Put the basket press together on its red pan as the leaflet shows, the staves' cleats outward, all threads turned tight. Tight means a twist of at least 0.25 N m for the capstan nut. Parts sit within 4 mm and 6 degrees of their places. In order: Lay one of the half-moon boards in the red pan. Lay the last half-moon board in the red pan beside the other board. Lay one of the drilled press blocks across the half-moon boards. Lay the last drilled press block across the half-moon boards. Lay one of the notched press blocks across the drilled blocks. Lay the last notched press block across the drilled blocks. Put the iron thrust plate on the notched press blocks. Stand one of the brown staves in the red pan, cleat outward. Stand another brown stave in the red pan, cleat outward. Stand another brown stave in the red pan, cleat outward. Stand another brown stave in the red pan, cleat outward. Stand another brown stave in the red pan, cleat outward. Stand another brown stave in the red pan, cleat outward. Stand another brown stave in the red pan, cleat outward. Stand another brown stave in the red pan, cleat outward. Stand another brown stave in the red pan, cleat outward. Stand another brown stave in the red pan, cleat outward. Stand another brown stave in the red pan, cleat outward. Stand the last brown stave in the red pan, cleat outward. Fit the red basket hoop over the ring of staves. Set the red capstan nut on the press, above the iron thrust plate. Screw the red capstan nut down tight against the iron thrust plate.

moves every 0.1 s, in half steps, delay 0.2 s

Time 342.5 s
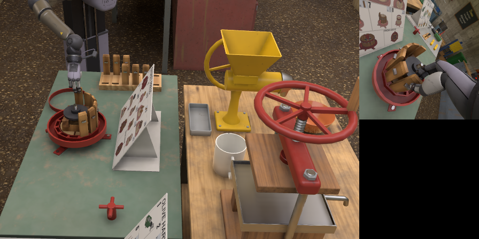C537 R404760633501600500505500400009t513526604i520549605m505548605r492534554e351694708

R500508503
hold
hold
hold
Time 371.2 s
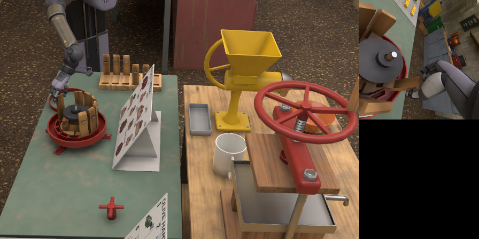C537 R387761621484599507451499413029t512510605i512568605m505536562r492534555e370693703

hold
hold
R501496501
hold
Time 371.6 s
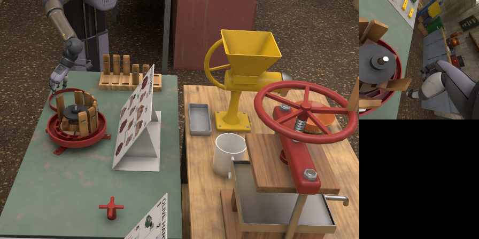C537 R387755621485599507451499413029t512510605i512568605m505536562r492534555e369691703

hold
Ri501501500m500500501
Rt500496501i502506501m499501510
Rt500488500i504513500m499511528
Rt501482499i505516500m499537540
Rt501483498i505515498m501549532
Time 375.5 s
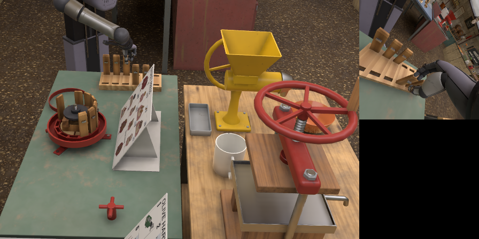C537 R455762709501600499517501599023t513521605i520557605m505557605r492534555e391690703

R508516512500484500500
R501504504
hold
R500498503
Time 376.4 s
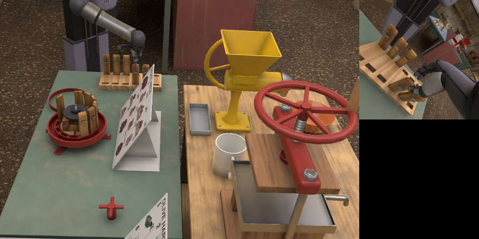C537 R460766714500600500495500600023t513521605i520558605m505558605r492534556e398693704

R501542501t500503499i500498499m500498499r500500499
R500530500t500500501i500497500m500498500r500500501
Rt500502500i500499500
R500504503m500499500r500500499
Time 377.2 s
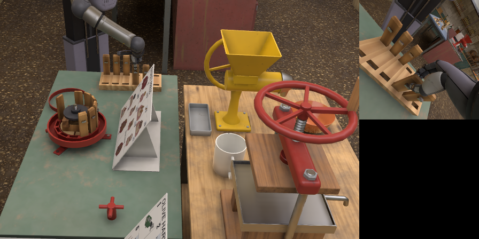C537 R459774713500600500496500600011t513528605i520552605m505551605r492534555e400696704

Rt500499500i500496500m501500500
Rt500501499i500499500m500499499
Rt500506498m500498499r500500499
Rr500500498
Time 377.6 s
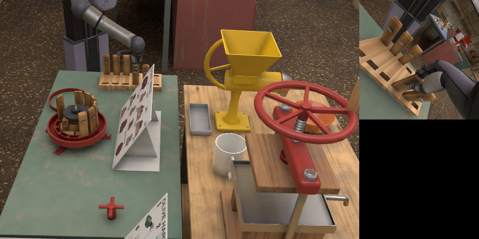C537 R459774714500600500496500600010t513527605i520550605m506550605r492534556e400696704

Rr500500497
Rt500504499
Ri500498499r500500498
hold
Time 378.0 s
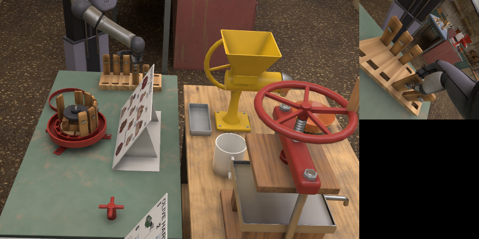C537 R459774713500600500496500600009t513529604i520551605m506551606r492534553e400696704

hold
R500492503
R500482503e493496498
R500472503e492494497
R500464503
R500446503
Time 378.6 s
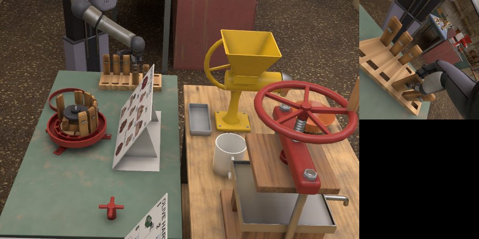C537 R460772713501600500496500600009t513529604i520551605m506551606r492534552e399696704

R499432499499502501500
R491426487499516501500
R477432469500532500500
R459444443500560500500
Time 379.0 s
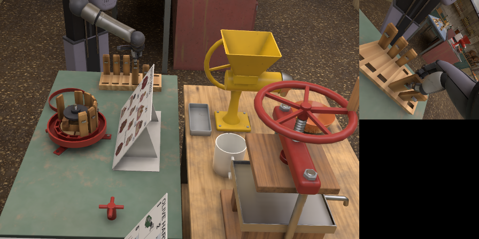C537 R459764713500600500496500600009t513529604i520551605m506551606r492534552e396691703

R443456422500582500500
R429466408500598500500
R422472403500604500500e359502509
R417474400500606500500
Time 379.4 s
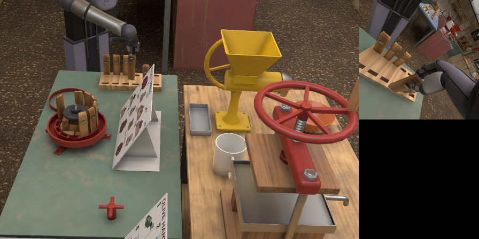C537 R453755703500600499530501595009t513529604i520551605m506551606r492534552e380687702

R415474401500608500500
R413474398500608500500
R412472401500608500500
R410472401500608500500t501504499
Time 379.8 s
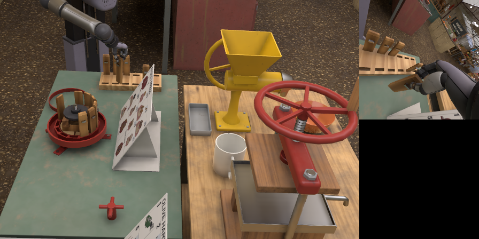C537 R439751687500600499579501561009t513529604i520551605m506551606r492534552e358689706

R410472401500608500500
R410472401500608500500
R408472400500606500500
R410472398500606500500
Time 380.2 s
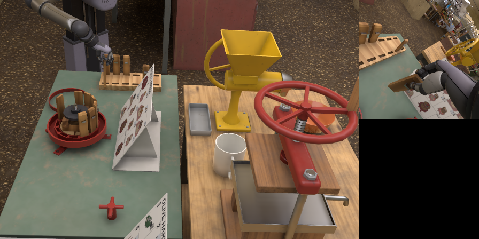C537 R424747670500600500600500504009t513529605i520551605m506550606r492534552e342695713

R410472395499602501500
R411472394499598501500
R413474393499590501500
R420478397499574501500
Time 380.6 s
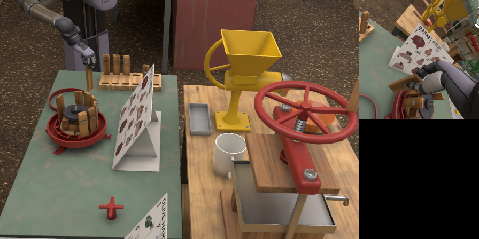C537 R408742653500600501585500448009t513529605i520551605m506550606r492534552e337700717

R432486405499556501500
R451500428499536501500
R470512452497520503500
R484512477497510503500
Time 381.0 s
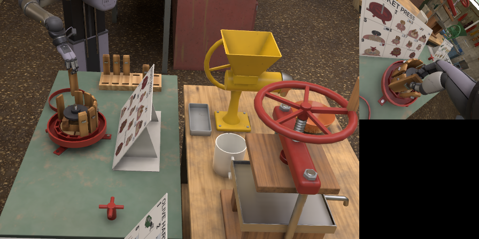C537 R395740637501600501557500418009t513529605i520551605m506550606r492534552e339697716

hold
hold
R501498501
hold
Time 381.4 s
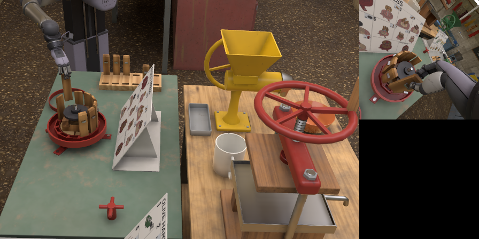C537 R392742632500600500552500414009t513529605i520551605m506550606r492534552e340696715

hold
hold
R507532496496496501500
R510566491493492501500
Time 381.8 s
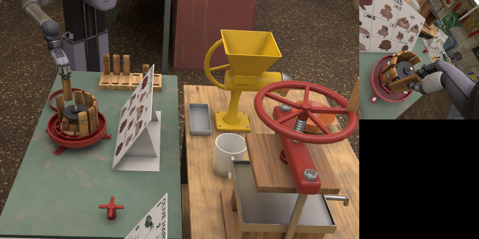C537 R392742632500600500552500414009t513529605i520551605m506550606r492534552e340696715

R510590491
R506588495496496501500
R501560499
R500532503
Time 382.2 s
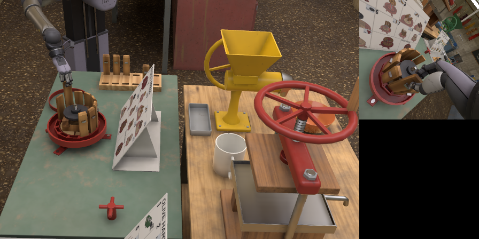C537 R394754630499600497555498416009t513529605i520551605m506550606r492534552e343695713

R500512503
R500508503
R501508501
R501510501
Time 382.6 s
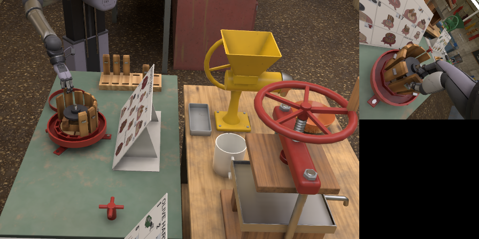C537 R394758630499600496555497416009t513529605i520551605m506550606r492534552e344696713

R503512503
R501512504
hold
R501502501
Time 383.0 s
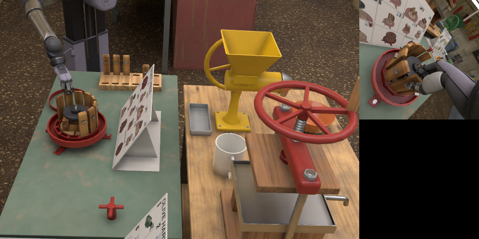C537 R394761630499600496555498416009t513529605i520551605m506550606r492534552e344695712

hold
hold
hold
R500508503
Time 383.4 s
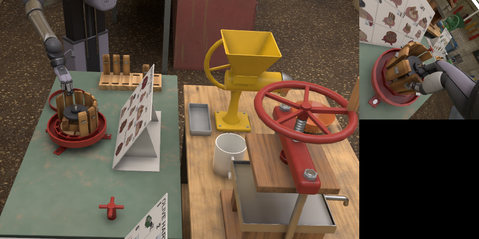C537 R394761630499600496555497416009t513529605i520551605m506550606r492534552e344695712

R500518503
R500518503
Rt500503500i499499500
Rt500501500i500499500m500499500
Rt500499500i500501500m500501500
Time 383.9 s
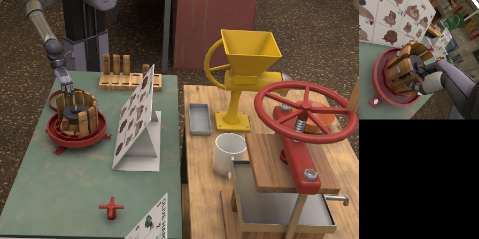C537 R394764630499600496555498416009t513529605i520551605m506550606r492534552e345695711

Rt500498500i500502500m500502500
Rt500497500i500504500m500504500
Rt500496500i500505500m500505500
Rt500495500i500503500m500505500r500500502
hold
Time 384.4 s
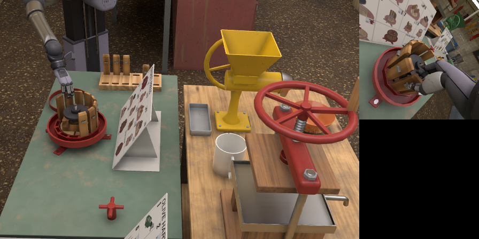C537 R394764630499600496555497416014t513526605i520554605m506553606r492534552e345695711

Rr500500503
hold
hold
Rm500499499
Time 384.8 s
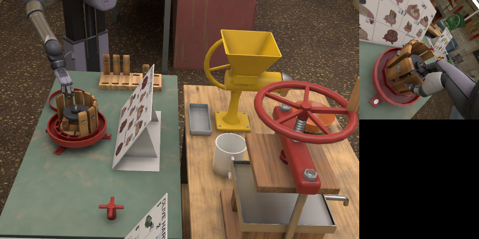C537 R394764630499600496555497416021t513522605i520556605m506557606r492534554e345695711

hold
Rt499500500
hold
Ri500501500
hold
R503478503
R503442503
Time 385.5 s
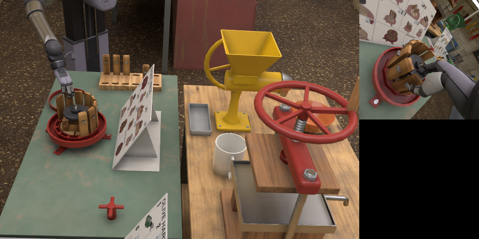C537 R394764630499600496555497416022t512522605i520557605m506556605r492534555e345695711

R505402506
R509374513
R526380531
R547412555
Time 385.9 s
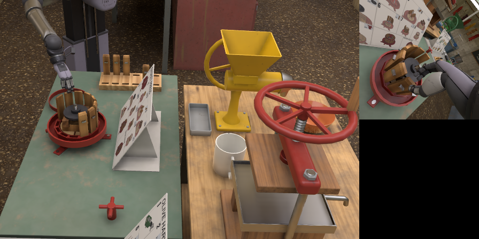C537 R394752631499600496555497416022t512522605i520557605m506556605r492534555e342695713

R572456578501506501500
R589492597501512501500
R601512611501520499500m500501500
R605522618501528499500
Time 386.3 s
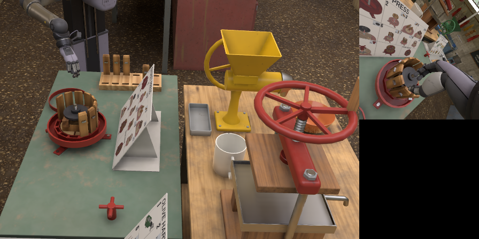C537 R404741641498600497553498415022t512522605i520557605m506556605r492534555e339697715

R606524622503536497500e537474475
R608522624503542497500e558462466
R609520622503544497500t500499499e584448458
R609520622503544497500e608444455
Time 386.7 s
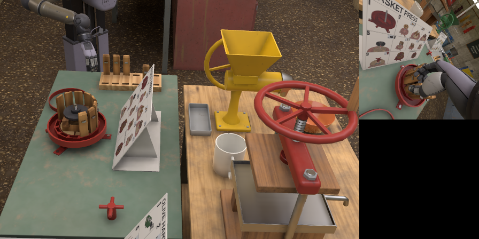C537 R421745660498600498536498407022t512522605i520557605m506557605r492534555e344693713

R609520620503540497500t500499500i500501500
R609522620503534497500
R609522620501526499500
R609524620500520497500
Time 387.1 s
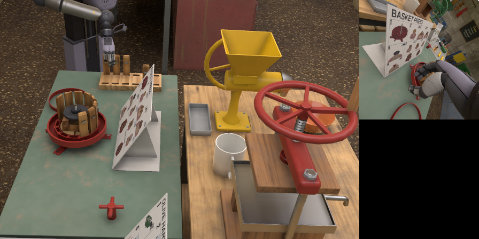C537 R439749680499600500514500401024t512521605i520558605m506557605r492534555e363684705

R609524620500514497500e654484500
R608528618e651498511
R605534615e646510521
R598544608e639522530
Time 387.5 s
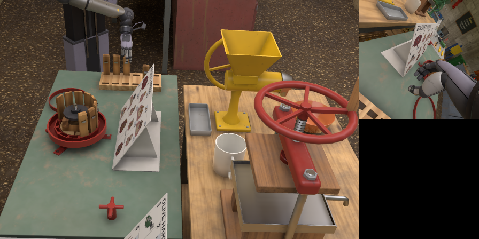C537 R457753699500600500505500400024t512521605i520558605m506557605r492534555e388680704

R580554587e615532531
R550566555e581540523
R523560528e543532512
R507540510e521524505
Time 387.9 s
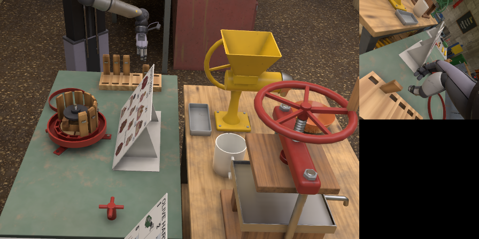C537 R472761713500600500504500400024t512521605i520558605m506557605r492534555e408684708

hold
R500504503500500500500
hold
hold
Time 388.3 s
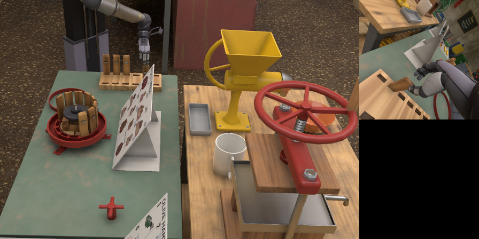C537 R472766714500600500504500400024t512521605i520558605m506557605r492534555e411687709

R500512500t501504499i500499500
R500528500t501505499i500498500m500499500r500500499
R501540501t500502500i500499500m499500500r500500501
R501540501t500503500i500499500m500499500r500500499
R500530503i500499500m500499500r500500498
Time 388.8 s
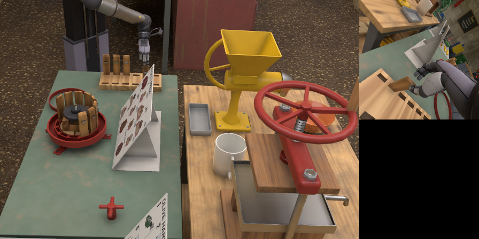C537 R472769714500600500504500400020t513524604i520557605m506557605r492534555e412689709

Rt500501500m500500501r500500501
Rt500502500i500498500m500499500r500500499
Rt500503500i500495500m500495500r500500502
Rt500504500r500500501
